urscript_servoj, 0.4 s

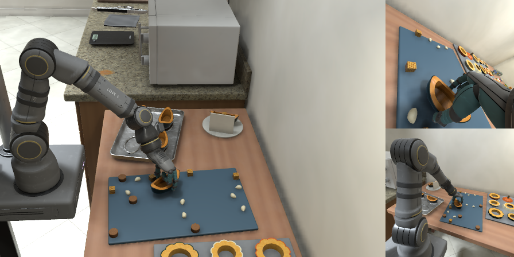R joints -12 8 -11 126 -53 34 93, 455 -64 899, 0 0 -100, 65 -76 0, 38, tips 13 4 105, 13 72 105, 6 37 62. Torso joints 501. Base. Camera 412 -975 1746, 10 81 -58, 99 -9 5
servoj([-0.2056, 0.1399, -0.1883, 2.1929, -0.9314, 0.5854, 1.6312])
rq_move(134)
set_thumb([0.013, 0.004, 0.105])
set_index([0.013, 0.072, 0.105])
set_middle([0.006, 0.037, 0.062])
set_torso([0.501])
set_base([0.000, 0.000, 0.0000])

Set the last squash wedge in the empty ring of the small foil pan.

servoj([-0.2063, 0.1399, -0.1884, 2.1934, -0.9327, 0.5853, 1.6331])
rq_move(193)
set_thumb([0.013, 0.017, 0.105])
set_index([0.014, 0.059, 0.104])
set_middle([0.006, 0.037, 0.058])
set_base([0.000, 0.000, 0.0002])
